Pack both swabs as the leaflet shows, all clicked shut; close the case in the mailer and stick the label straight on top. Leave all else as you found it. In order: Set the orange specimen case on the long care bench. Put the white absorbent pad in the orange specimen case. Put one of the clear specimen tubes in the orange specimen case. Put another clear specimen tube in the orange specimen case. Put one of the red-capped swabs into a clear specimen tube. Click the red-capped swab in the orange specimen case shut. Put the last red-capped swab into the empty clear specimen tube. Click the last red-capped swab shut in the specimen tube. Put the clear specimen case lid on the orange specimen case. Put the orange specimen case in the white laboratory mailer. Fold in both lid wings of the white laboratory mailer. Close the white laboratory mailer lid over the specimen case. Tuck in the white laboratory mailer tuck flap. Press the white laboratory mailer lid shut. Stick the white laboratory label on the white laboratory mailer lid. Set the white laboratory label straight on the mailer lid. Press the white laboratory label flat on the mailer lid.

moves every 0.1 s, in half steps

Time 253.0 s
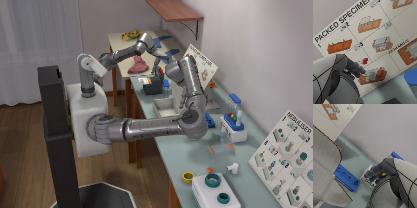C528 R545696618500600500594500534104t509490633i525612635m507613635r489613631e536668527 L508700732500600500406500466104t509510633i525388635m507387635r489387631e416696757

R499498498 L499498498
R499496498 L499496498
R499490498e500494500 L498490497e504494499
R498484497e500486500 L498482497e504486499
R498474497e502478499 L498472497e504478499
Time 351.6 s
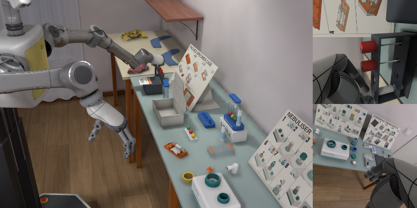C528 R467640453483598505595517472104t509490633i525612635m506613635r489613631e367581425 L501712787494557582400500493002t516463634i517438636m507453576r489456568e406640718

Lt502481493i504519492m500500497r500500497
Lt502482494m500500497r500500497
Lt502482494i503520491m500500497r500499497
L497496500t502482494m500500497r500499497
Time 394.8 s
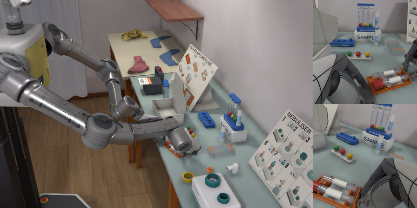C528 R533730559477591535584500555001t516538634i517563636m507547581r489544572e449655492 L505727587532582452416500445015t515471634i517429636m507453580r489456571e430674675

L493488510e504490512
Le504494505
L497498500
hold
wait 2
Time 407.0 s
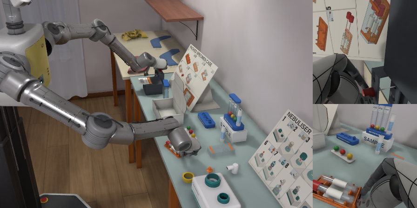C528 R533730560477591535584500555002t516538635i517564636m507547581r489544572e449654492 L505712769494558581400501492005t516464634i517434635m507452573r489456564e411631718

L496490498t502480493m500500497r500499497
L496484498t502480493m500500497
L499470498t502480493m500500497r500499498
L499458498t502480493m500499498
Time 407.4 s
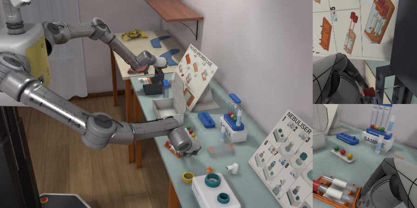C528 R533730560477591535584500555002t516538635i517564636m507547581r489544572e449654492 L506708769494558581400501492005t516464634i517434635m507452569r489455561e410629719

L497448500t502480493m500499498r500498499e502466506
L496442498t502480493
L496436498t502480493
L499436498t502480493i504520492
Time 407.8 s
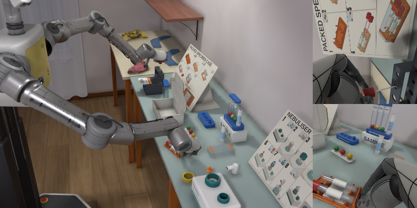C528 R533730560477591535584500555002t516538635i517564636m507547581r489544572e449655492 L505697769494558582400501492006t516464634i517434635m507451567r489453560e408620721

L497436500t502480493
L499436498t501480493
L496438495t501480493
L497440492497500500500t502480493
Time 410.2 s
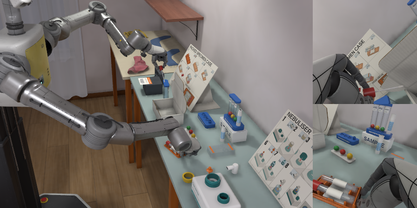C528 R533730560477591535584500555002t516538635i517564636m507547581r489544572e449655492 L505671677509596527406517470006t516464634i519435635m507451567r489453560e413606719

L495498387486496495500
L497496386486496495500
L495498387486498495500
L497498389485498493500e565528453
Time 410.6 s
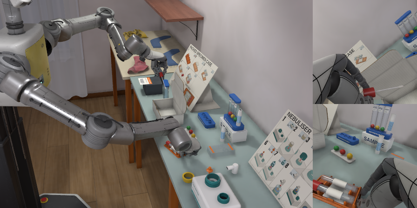C528 R533730560477591535584500555002t516538635i517564636m507547581r489544572e449654492 L505671653512598517408518466006t516464634i519435635m507451567r489453560e425612712

L495500390485496493500
L496504395486496495500
L495522405485498493500
L496546416483498493500
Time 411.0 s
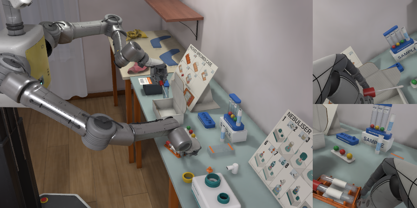C528 R533730559477591535584500555002t516538635i517564636m507547581r489544572e449655491 L505675632517598507409518462006t516464634i519435635m507451567r489453560e437619702

L495570435480496492500e521566465
L497586448479494491500t505479493e509574471
L496598454479494491500e500582476
L494602455479496491500e494586475
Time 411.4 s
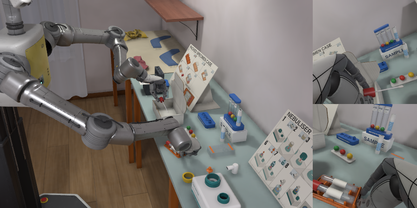C528 R533730560477591535584500555002t516538635i517564636m507547581r489544572e449655492 L506693620522597493412517455006t516464634i519435635m507451567r489453560e439634695

L494602455477496489500t505479493e488588474
L494602455477496489500t506479493e485588472
L496598456479496491500t506480493e482584468
L496588461480496490500t506480493e481574470
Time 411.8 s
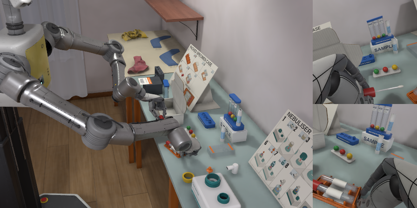C528 R533730559477591535584500555002t516538635i517564636m507547581r489544572e449655492 L506713610529593480415516450006t516464634i519434635m507451567r489453560e437652689

L496566471484496492500t506480493e484556474
L496544481489498495500t506480493
L499520491t506480493
Lt506480493
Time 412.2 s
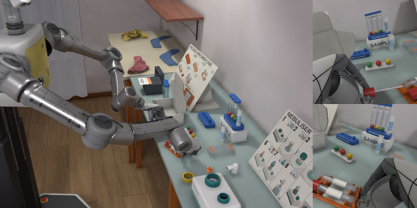C528 R533730560477591535584500555002t516538635i517564636m507547581r489544572e449655492 L506722606532591474416515448006t516464634i519434635m507451567r489453560e434660685

L498498501499500498500t506480493
Lt506480493
Lt506480493
Lt507480493
Lt507479493
L498500501t507479493
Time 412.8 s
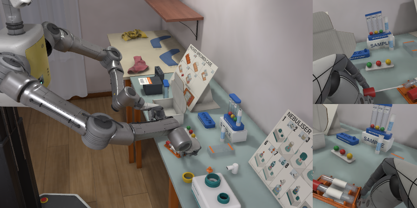C528 R533730559477591535584500555002t516538635i517564636m507547581r489544572e449655492 L506722606532591474416515448006t516464634i519434635m507451567r489453560e434660686

Lt507480493
Lt507480493
Lt507480493
Lt507480493
Lt507480493
L499500498500498500500t507479493
L499504498500496500500t508479493
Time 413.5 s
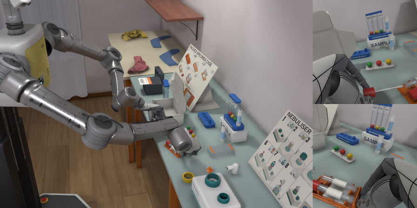C528 R533730560477591535584500555002t516538635i517564636m507547581r489544572e449655492 L506722607532591474416515448006t516464634i519434635m507451567r489453560e434661685

L499508498502492499500t508480493
L499514496502490499500t508480493
L500516493500490500500t508480493
L501512494499492498500t508480493
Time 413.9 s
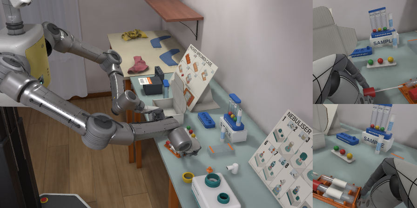C528 R533730559477591535584500555002t516538635i517564636m507547581r489544572e449655492 L506725606534591477420515442006t516464634i519434635m507451567r489453560e434664682

L503506493497494500500t508480493
L505504489497496500500t508480493
L508502487496498498500t508480493
L508502484493500497500t508480493
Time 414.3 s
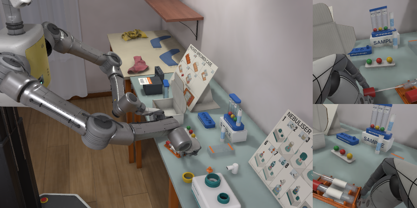C528 R533730559477591535584500555002t516538635i517564636m507547581r489544572e449655492 L508727604536590475422514440006t516464634i519434635m507451567r489453560e434666680

L510504480490500500500t508480493e508502487
L514508478487500499500t509480493
L517508473486500501500t509479493
L516506471486498501500t509479493
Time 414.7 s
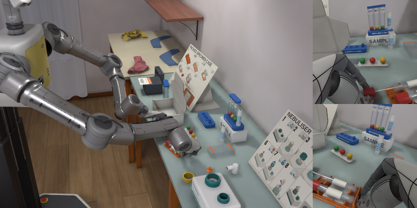C528 R533730559477591535584500555002t516538635i517564636m507547581r489544572e449655492 L511728598536587467422508438005t516464634i519434635m507451567r489453560e435667677

L518504470488500504500t509480493
L519502472491500504500t509480493i501520492
L517498473492500503500t509480493
L512498476t509480493i502519493e515496477
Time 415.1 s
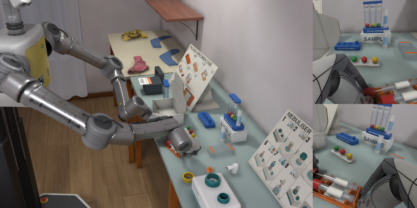C528 R533730559477591535584500555002t516538635i517564636m507547581r489544572e449655492 L515729592533586461422502438005t516464634i517434635m507451567r489453560e436669672

L510498483497500502500t509480493
L506498488t509480493
L503498493t509480493
Lt509480493
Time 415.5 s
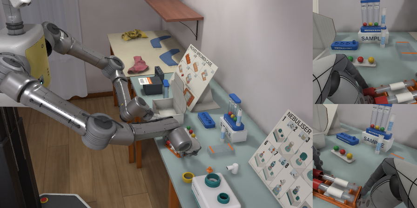C528 R533730559477591535584500555002t516538635i517564636m507547581r489544572e449655492 L517729590532586460422501438005t516464634i517434635m507451567r489453560e438668670

Lt509480493
Lt509480493
Lt509480493
Lt505490497i502510497
Lt500501500i500501500
Li500499500
hold
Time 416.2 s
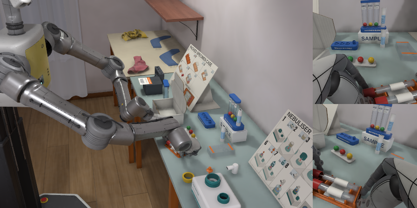C528 R533730559477591535584500555002t516538635i517564636m507547581r489544572e449655492 L517729590533586460422501438008t516466634i517432636m507451567r489453560e438668670

Lt500500499i500499500
Lt500501500
Lt499505500i499496500m500500501
Lt499505500i499495499m500500502r500502505
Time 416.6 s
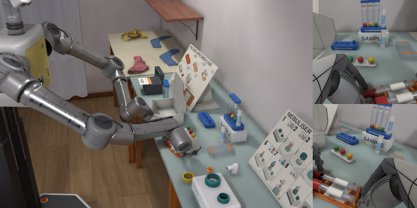C528 R533730559477591535584500555002t516538635i517564636m507547581r489544572e449655492 L517729590533586460422501438012t515469634i516430636m507451568r489453560e438668670

Lm500502508
Li500499500m500501505r500501506
Lm500501507r500501506
Lm499500506r500501505
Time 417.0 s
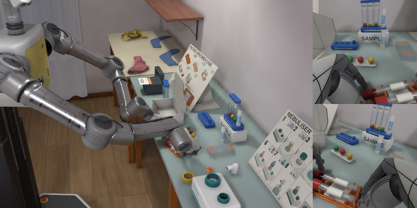C528 R533730559477591535584500555002t516538635i517564636m507547581r489544572e449655492 L517729590533586460422501438015t515471634i516427635m507453575r489455568e438668670

Lr500502504
Lr500501502
Lm500500502
L496498501
L494498505
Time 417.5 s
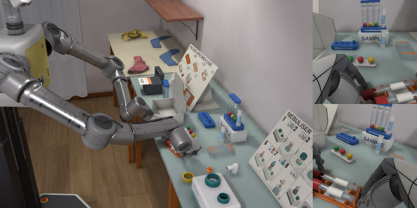C528 R533730559477591535584500555002t516538635i517564636m507547581r489544572e449655492 L517729590533586460422501438015t515471634i516427636m507454580r489457571e438668670

L491498511
L491496519
L495498524496504498500
L503500525495508496500
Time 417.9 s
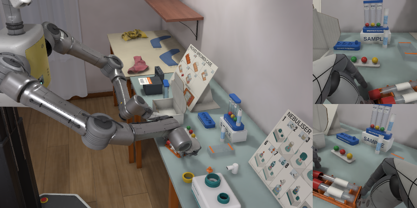C528 R533730559477591536584500555002t516538635i517564636m507547581r489544572e449655492 L516729593533585459421501439015t515471634i516427635m507453580r489457571e436668673

L512504523492510496500
L519502513492510496500
L521500505495508496500
L517498493496506498500
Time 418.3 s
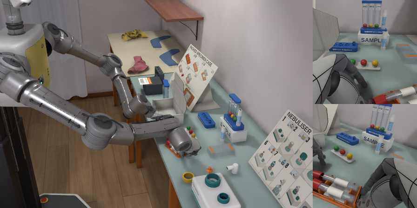C528 R533730559477591535584500555002t516538635i517564636m507547581r489544572e449655492 L520730596532582453417500444015t515471634i516427635m507453580r489457571e435667677

L511498485e511496485
L507498483e513498481
L507498485e512500482
L507498485t500500501e510502480
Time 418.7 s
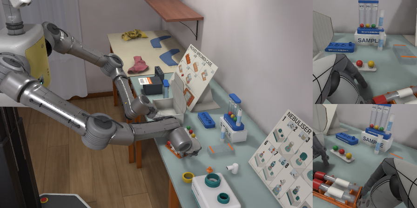C528 R534730559477591535584500555002t516538635i517564636m507547581r489544572e449654492 L522730594531582452416500445016t515472634i516427635m507453580r489457571e437667675

Ri500499500 L507498483
L509498481
L509498479t500499500
L510498476t500498500
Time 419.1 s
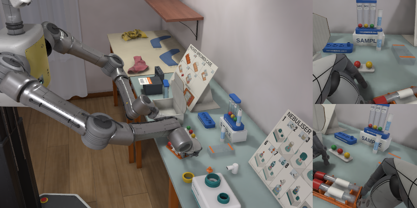C528 R534730557478591535584500554002t516538635i517564636m507547581r489544572e449654491 L523730593531583453416500446017t515473634i516427635m507453580r489457571e438666673

L508500474
L508500474
Ri500499499 L508498474t501497500
hold
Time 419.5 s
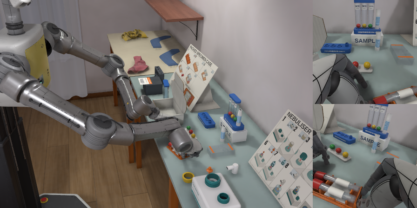C528 R535730556478591534584500554002t516538635i517564636m507547581r489544572e449654491 L524730591530583453416500446017t515473634i516427635m507453580r489457571e438666672

Ri500498499 Lt501496500
L501500484
L496500491t501495500
L491498501
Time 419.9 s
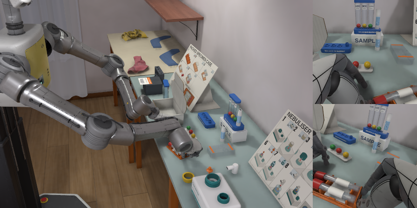C528 R535730557478591534584500554002t516538634i517564635m507547581r489544572e449654491 L523730592530583452416500446016t515472634i516427635m507453580r489457571e438666673

L487498509
L486492515e494500512
Rt500501499i500497500 L484484519e496492518
L484482519t500499499e495490521
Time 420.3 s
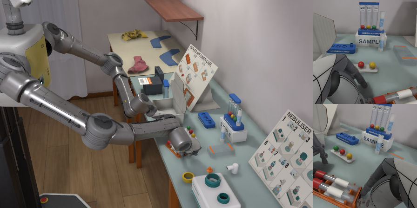C528 R533730560477591535584500555000t517538634i517562635m507547581r489544572e449654492 L520728596531582452416500445012t515468634i516427635m507453580r489457571e436666677

Ri500500501 L486484515t500501500
Rt500499500i500501500 L493488510t500503500
Rt500499501i500502500 L495492504
hold
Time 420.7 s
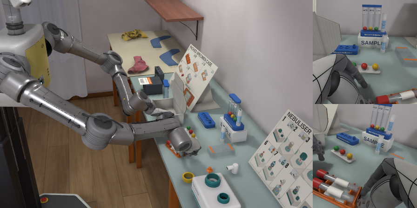C528 R533730559477591535584500555001t516538634i517562635m507547581r489544572e449655492 L519726597532582452417500445014t515470634i516427635m507453580r489457571e435665680

hold
hold
hold
hold
L498502497500504500500
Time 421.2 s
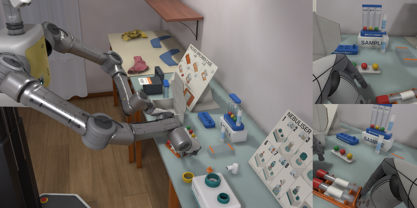C528 R533730559477591535584500555001t516538635i517563636m507547581r489544572e449655492 L519726597532582452417500445015t515471634i516427635m507453580r489457571e435665680

L495506494500508500500
L495512489500516500500
L495516486500520500500
L498514484499520498500
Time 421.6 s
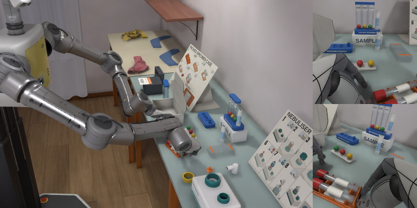C528 R533730559477591535584500555001t516538635i517563636m507547581r489544572e449655492 L518729595526582449411500454015t515471634i516427635m507453580r489457571e435665680

L500508483499518498500
L500504483500514500500
L504502485500508500500e513492488
L502500489
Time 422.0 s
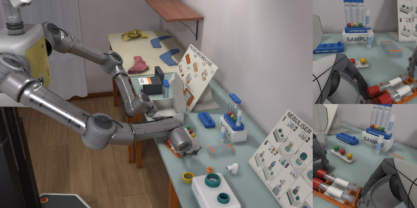C528 R533730559477591535584500555001t516538635i517563636m507547581r489544572e449655492 L519731592522582447407500462015t515471634i516427635m507453580r489457571e436664679

L501496492
L496498495
L496498498
L494498499
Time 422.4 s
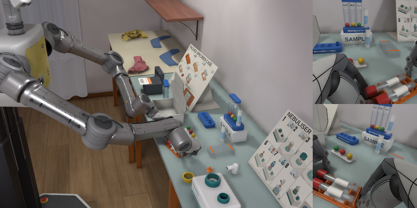C528 R533730559477591535584500555001t516538635i517563636m507547581r489544572e449655492 L519731590522582447407500463015t515471634i516427635m507453580r489457571e437664678

L496498498
L496498498
L496498498
hold
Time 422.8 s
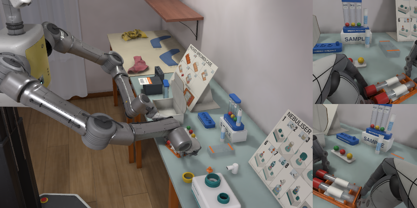C528 R533730559477591535584500555001t516538635i517563636m507547581r489544572e449655492 L519731590522582447407500463015t515471634i516427635m507453580r489457571e437664678

hold
hold
L498498501
L500496503
